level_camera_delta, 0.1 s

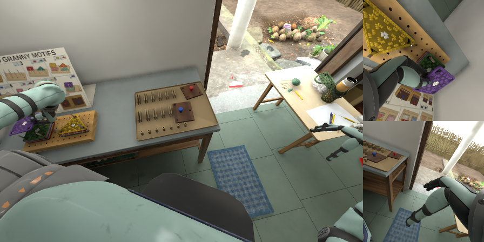R 450 442 177, -42 91 0, 0 0 100, 81, tips 13 -10 103, 18 89 104, 3 90 105. L -649 495 312, -97 16 -20, -15 -99 -3, 2, tips 12 -32 105, 18 -46 106, 3 -48 105. Base. Head 20 54. Camera 618, -2 85 52, 100 3 0

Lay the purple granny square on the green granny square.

R500500500500500500500t500500500i500500500 L502504499504499499498t501490497i499507497m500503499 B500500500
